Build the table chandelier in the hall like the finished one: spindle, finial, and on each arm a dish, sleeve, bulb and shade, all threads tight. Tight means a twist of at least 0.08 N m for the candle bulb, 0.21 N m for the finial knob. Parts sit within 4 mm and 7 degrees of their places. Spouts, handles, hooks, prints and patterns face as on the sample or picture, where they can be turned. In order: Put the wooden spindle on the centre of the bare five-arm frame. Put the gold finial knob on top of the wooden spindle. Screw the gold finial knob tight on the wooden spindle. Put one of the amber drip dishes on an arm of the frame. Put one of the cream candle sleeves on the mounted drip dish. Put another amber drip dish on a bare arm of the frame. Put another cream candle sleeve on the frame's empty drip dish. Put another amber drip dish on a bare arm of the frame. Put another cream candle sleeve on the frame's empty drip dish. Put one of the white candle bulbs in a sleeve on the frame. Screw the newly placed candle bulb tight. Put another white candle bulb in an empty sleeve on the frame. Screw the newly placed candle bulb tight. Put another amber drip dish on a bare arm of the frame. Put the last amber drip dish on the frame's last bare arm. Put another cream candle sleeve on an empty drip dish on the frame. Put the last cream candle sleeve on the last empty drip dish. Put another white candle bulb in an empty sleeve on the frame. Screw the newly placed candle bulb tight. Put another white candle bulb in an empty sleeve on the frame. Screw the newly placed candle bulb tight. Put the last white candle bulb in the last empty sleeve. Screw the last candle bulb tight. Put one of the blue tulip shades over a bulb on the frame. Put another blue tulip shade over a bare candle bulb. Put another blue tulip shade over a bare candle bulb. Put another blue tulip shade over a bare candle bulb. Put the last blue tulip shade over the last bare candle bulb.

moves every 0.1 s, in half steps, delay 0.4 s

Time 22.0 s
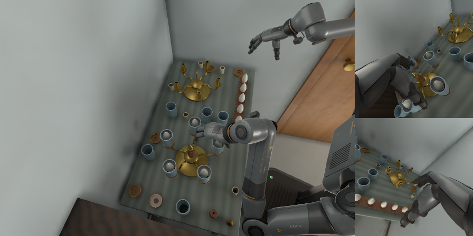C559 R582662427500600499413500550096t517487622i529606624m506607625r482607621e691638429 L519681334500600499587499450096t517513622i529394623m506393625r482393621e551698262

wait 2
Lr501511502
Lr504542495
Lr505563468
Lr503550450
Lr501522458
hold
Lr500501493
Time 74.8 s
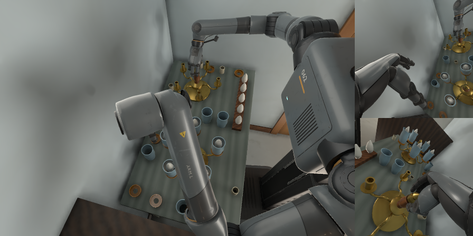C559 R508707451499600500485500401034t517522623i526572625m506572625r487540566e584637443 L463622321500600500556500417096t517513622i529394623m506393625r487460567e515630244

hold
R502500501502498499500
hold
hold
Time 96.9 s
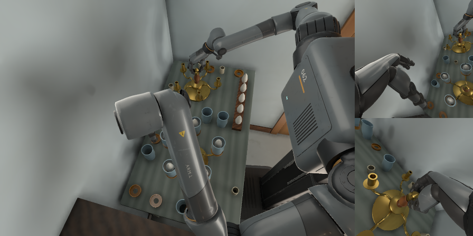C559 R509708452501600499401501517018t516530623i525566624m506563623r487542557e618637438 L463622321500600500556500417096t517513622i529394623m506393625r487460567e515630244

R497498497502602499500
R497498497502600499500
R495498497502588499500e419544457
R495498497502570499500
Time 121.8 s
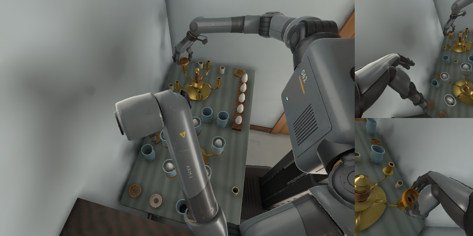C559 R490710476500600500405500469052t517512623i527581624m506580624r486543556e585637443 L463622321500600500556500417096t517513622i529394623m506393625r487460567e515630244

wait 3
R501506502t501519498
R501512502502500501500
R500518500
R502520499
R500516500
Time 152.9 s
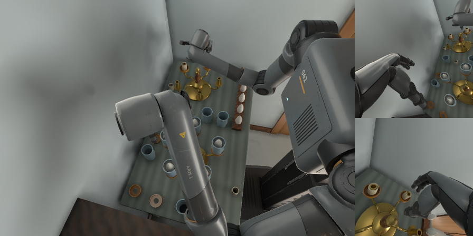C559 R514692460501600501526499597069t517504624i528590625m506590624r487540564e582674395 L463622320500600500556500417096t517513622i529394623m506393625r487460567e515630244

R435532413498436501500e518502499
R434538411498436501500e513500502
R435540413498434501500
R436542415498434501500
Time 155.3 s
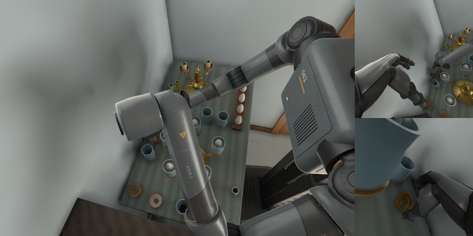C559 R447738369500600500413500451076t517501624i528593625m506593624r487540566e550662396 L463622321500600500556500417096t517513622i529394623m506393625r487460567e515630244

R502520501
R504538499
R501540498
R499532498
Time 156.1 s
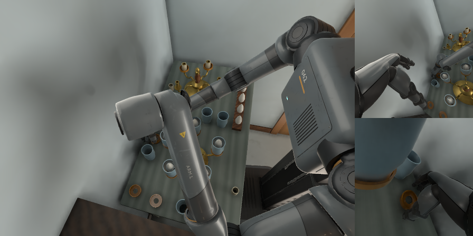C559 R447746368500600500413500451076t517501624i528593625m506593624r487540566e547661392 L463622321500600500556500417096t517513622i529394623m506393625r487460567e515630244

hold
hold
Rt500506500i499494500m500494500
Rt500512500i499488500m500489500
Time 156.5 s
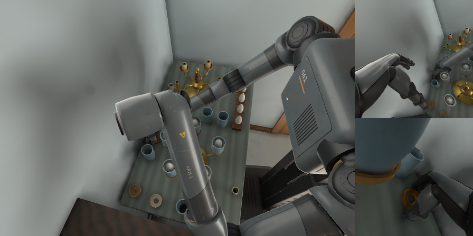C559 R447748368500600500413500451076t517501624i528593625m506593624r487540566e546661391 L463622321500600500556500417096t517513622i529394623m506393625r487460567e515630244

R502500501t500512500i499488500m500488500
Rt500511500i499488500m500488500
Rt500501500i500499500m500499500
R500500500t501508500i500498500m500499500r500500499
Rt501516499i500495500m500496499r500500497
Rt501518498i499492499m500493498
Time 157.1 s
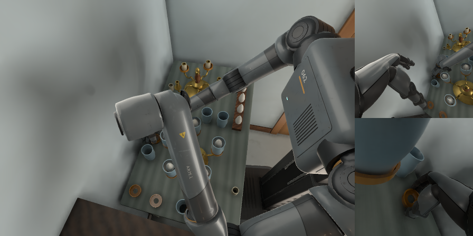C559 R447748368500600500413500451054t517511624i527582625m506582624r487540566e546661391 L463622321500600500556500417096t517513622i529394623m506393625r487460567e515630244

R500486500t501519497i499489499m500490498r500500497
R500462500i499488499r500500497
R501436502r500500497
R504414505500498500500r500500497
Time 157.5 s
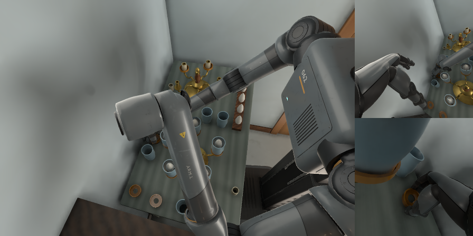C559 R447748368500600500413500451052t516513624i527581625m506581624r487540564e546661391 L463622321500600500556500417096t517513622i529394623m506393625r487460567e515630244

R512414521
R525432549500496500500t502519497r500501497
R537450577500494500500
R545458597499492498500
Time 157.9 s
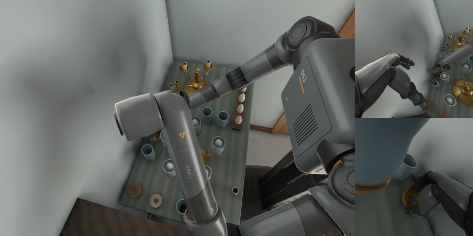C559 R447735369500600500413500451051t516513624i527580625m506580624r487540560e551663398 L463622321500600500556500417096t517513622i529394623m506393625r487460567e515630244

R550460606499490498500r500501499e546476578
R551460610499490498500
R550462608498492499500
R550462608498492499500
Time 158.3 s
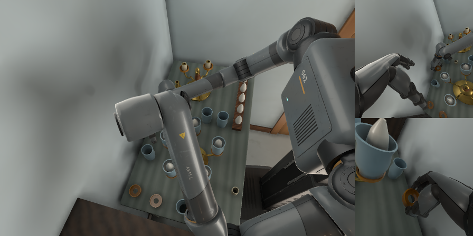C559 R456721387500600501416500447051t516513623i527580625m506580624r487541557e561662411 L463622321500600500556500417096t517513622i529394623m506393625r487460567e515630244

R550460608499490498500
R550460608500490500500
R548464607500492500500
R547470605499492498500
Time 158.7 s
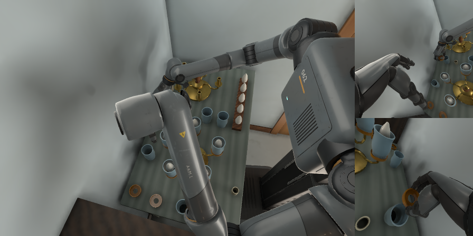C559 R467712411500600500419500441051t516513623i527580625m506580624r487542557e572655426 L463622321500600500556500417096t517513622i529394623m506393625r487460567e515630244

R540484588499494498500
R527506559500496500500
R516520535
R506522515
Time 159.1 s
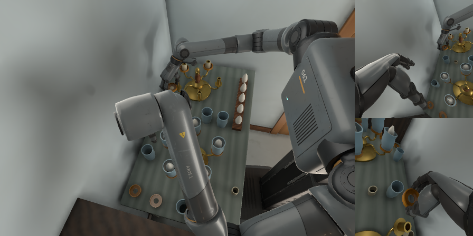C559 R476706432500600500423500436051t516513623i527580625m506580624r487542557e580647436 L463622321500600500556500417096t517513622i529394623m506393625r487460567e515630244

R501516504
R500510500
R500504500
hold
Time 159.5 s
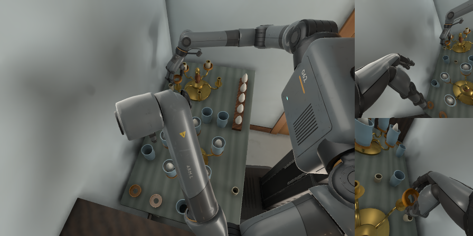C559 R480709441499600500424500435051t516513623i527580625m506580624r487542557e581646437 L463622321500600500556500417096t517513622i529394623m506393625r487460567e515630244

hold
R500506500498498499500t503519498i499490499r500501500
R500512500495498497500
R500518500
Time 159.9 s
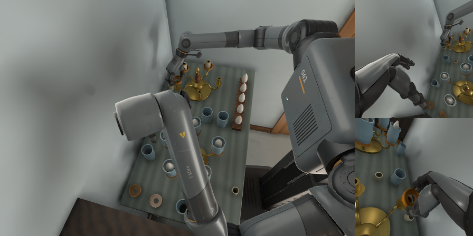C559 R480710441500600500424500435051t516513623i527580625m506580624r487542557e581647436 L463622321500600500556500417096t517513622i529394623m506393625r487460567e515630244

R500520500
R500516500
R500508500
R500502500
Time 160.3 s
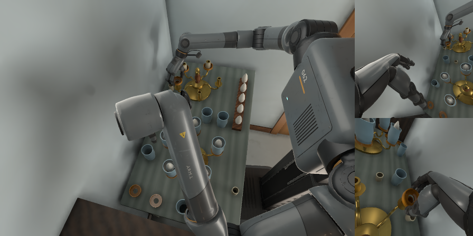C559 R480713441501600498425499434051t517513624i527580625m506580624r486543557e579647436 L463622321500600500556500417096t517513622i529394623m506393625r487460567e515630244

hold
hold
R502520499
R502536499
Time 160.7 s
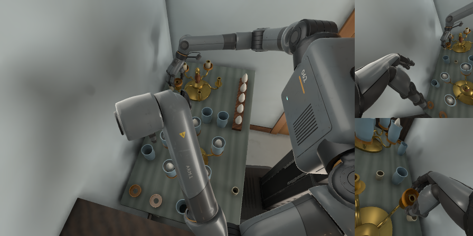C559 R480715441501600498425499434051t517513624i527580625m506580624r486543557e578648435 L463622321500600500556500417096t517513622i529394623m506393625r487460567e515630244

R500538500
R500530500
R500518500
R500510500
R500504500
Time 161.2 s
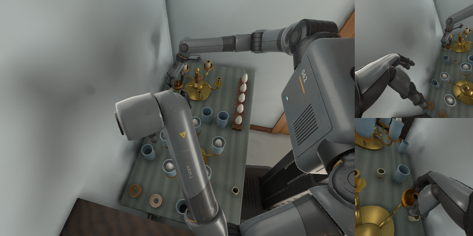C559 R480721441501600498425499434051t517513624i527580625m506580624r486543557e576650433 L463622321500600500556500417096t517513622i529394623m506393625r487460567e515630244

hold
hold
Rt500510499i500495499m500496499
R502496499t501500500i500499500m500499500
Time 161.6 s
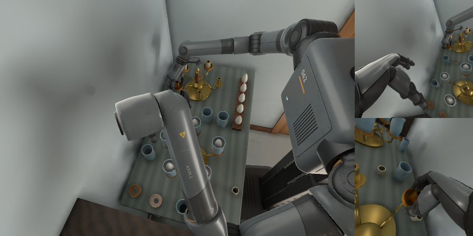C559 R480724441501600498425499434051t517513624i527580625m506580624r486543557e575651432 L463622321500600500556500417096t517513622i529394623m506393625r487460567e515630244

R502488499t500499500i500501500m500501500
R500480500t500499500i500502500m500502500
R500468500t500499500i500502500m500502500
R500460500t500498500i500503500m500503500
R500466500t500492500i501508500m500508500r500499504
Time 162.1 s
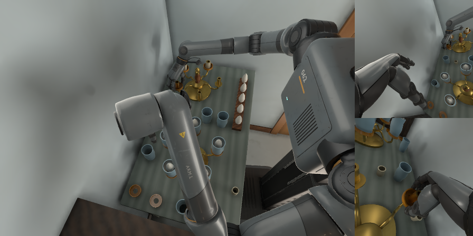C559 R480723441501600498425499434054t517511624i527581625m506581624r486543557e576650432 L463622321500600500556500417096t517513622i529394623m506393625r487460567e515630244

R502478499502500501500t500490500i501509500m500510500r500499505
R500490500t500493500r500499505
R499496498502500499500r500499505
Rr500499504
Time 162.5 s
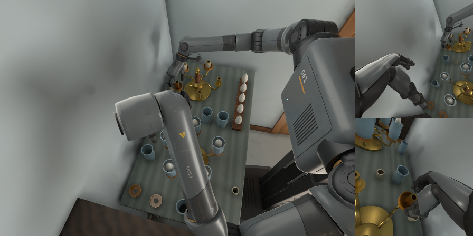C559 R480716441501600498425499434062t517508624i527586625m506586624r486543558e578649435 L463622321500600500556500417096t517513622i529394623m506393625r487460567e515630244

R500500500r500499503
Rr500499502
hold
R499498502501504502500t500502500i500498500m500497500
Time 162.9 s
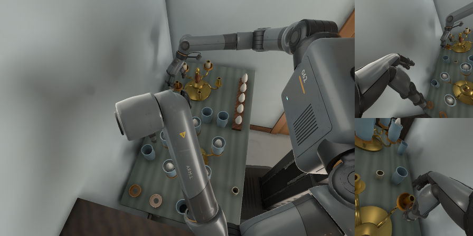C559 R480714441500600500425500434076t517500624i528592625m506593624r487541565e579648435 L463622321500600500556500417096t517513622i529394623m506393625r487460567e515630244

R491490511501516502500t500508500i499492500m500491500
R483486522500532500500t500511500i499489500m500488500
R475494534500548500500t500511500i499489500m500489500
R469508542500560500500t500503500i500496500m500495500
R465518545500566500500t500503500i500497500m500497500
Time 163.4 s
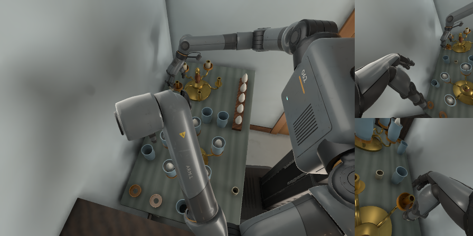C559 R480714441500600500423500437073t517502624i528591625m506591624r487540566e580648435 L463622321500600500556500417096t517513622i529394623m506393625r487460567e515630244

R465528544501564502500t500503500m500499500
R469548538502554501500t500499500i500499500
R477566528502542501500t500504500i500497500m500497500
R487572514502524501500t500502500i500499500m500499500
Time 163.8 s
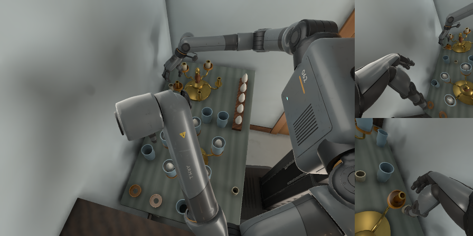C559 R474714449501600499404500470052t517512624i527580625m506580624r487540566e579650433 L463622321500600500556500417096t517513622i529394623m506393625r487460567e515630244

R497570503t500505500i500498500m500498500
R500550500t499500500i500501500m500502500
R500528500t500499500
R502514499
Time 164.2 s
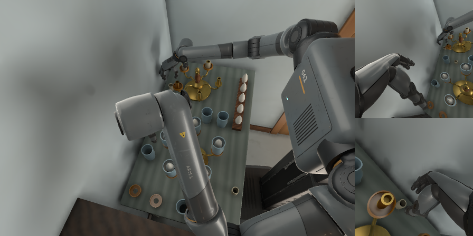C559 R468727457500600499400500508046t517515624i526577625m506577624r487540566e572655426 L463622321500600500556500417096t517513622i529394623m506393625r487460567e515630244

R502508499
R500504500
hold
hold
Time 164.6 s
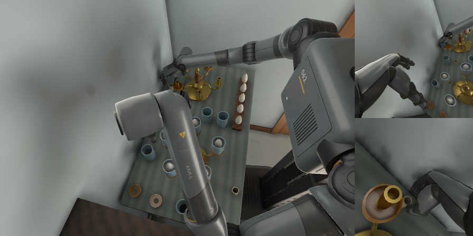C559 R468735457500600500400500508047t517515624i526578625m506579624r487540566e569656424 L463622321500600500556500417096t517513622i529394623m506393625r487460567e515630244

hold
R499514498
R501530498
R501532498500502500500
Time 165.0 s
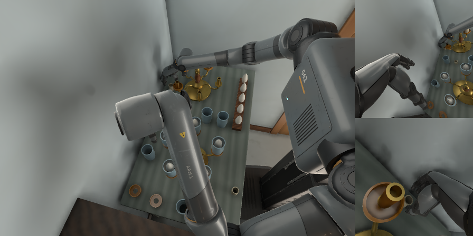C559 R467735457500600500400500508047t517515624i526578625m506579624r487540566e568656424 L463622321500600500556500417096t517513622i529394623m506393625r487460567e515630244

R500524500
R500516500
R500510500
hold
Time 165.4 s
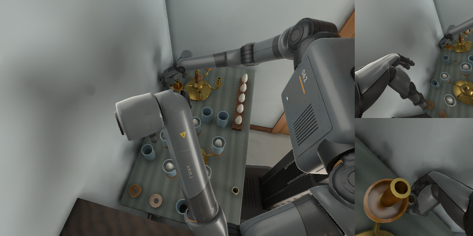C559 R468740457500600500400500509047t517515624i526578625m506579624r487540566e566657422 L463622321500600500556500417096t517513622i529394623m506393625r487460567e515630244

hold
hold
Rt500506500i499494500m500495500
Rt500512500i499488500m500489500
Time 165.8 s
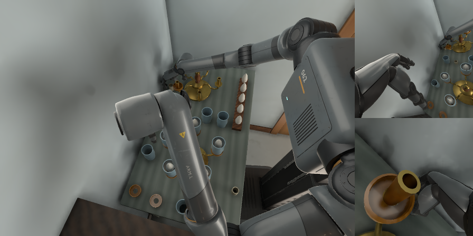C559 R467743456500600500400500509047t517515624i526578625m506579624r487540566e564657421 L463622321500600500556500417096t517513622i529394623m506393625r487460567e515630244

Rt500512500i499487500m500488500
Rt500512500m500488500
Rt500504500i499493500m500495500
Rt500503499i500497499m500500499
Rt501510497i500495498m500497498r500500498
Rt501516495i499493497m500495497r500500497
